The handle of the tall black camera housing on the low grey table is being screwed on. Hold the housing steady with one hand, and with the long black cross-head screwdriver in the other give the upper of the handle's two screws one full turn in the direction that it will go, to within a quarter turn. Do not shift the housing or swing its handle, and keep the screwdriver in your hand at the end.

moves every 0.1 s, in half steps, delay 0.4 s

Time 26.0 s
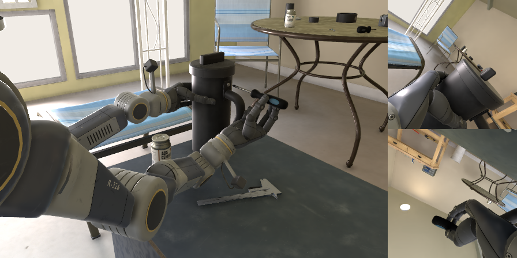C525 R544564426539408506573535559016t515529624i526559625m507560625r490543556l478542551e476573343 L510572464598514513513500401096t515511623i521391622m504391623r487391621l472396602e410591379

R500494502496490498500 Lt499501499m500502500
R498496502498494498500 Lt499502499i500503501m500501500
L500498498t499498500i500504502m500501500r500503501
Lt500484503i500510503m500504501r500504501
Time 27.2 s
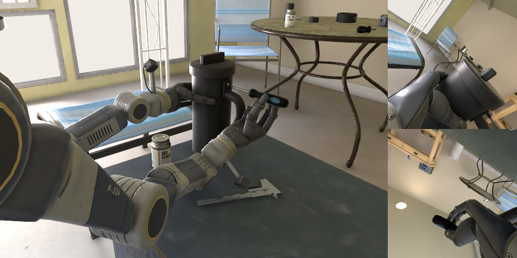C525 R544564426538408509571535561016t516529624i524560625m507560625r490543556l478542551e476575341 L510573464598514513513500401096t514512622i521391622m504391623r488392621l472396602e410591379

Lt500489502i500508503m500503501r501505501
R498498500 Lt499494501i500506502m500502500r500504501
Lt499497500i500505502
Lt499499500i500505502m500501501r500503501
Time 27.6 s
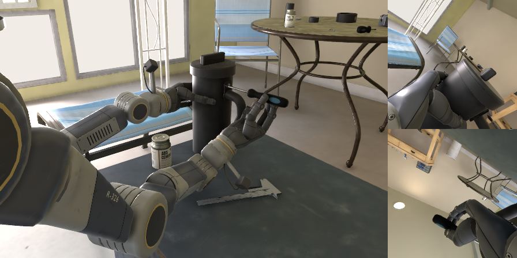C525 R543563426537408510569535564016t517529624i524560625m507560625r490543556l478542551e476577339 L510573463598514512513500401096t514511623i521391622m504390623r488391621l472398604e410591379

Lt499501499i500503501m500501500
R502498496500506500500
R504498496498510500500 Lt500493502i500505502m500502501
R500498500 Lt500482504i500510503m500505501r500504501
R496498504500502500500 Lt500470504i499516504m500508501r500505501
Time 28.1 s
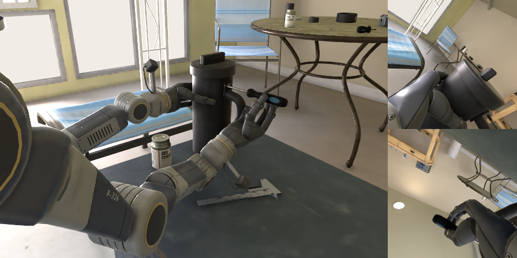C525 R543563426537408510568535564016t517529624i524560625m507560625r490543556l478542551e476576339 L510573464598514513513500401096t514514622i521390622m504390623r488392621l472398604e411591379

Lt500467503i499517504m500509501r500505501
Lt500469503l500499500
Lt500471503
R498498498 Lt500480503i500513504m500507502r501504501
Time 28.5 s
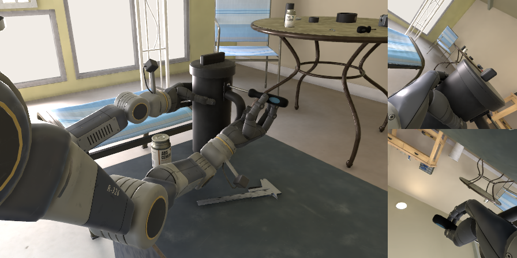C525 R543564427538408509571535561016t517529624i524560625m507560625r490543556l478542551e476575341 L510573464598514513513500401096t514513622i521392622m504391624r488392621l472398604e411591379

Lt500488502i500509503m500505501
Lt499492501i500507502m500504501r500503501
Lt499496501i500506502m500503501r500503501
R503498494 Lt499499500i500505502
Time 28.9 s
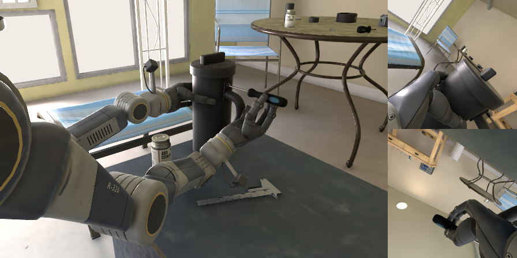C525 R543563427538408509571535561016t517529624i524561625m507560625r490543556l478542551e476574342 L510573463598514512513500401096t514511623i521391622m504391623r488392621l472398603e410591379

R503498490500502500500 Lt499500500i500504502m500502501
R499498490498508500500 Li500503501r500502501
R494498495498512500500 Lt500499500i500502501
R494496501t505541479i496479491m498484492 Lt500495501i500503501
R496496504 Lt500488503i500507502m500503500r500502500
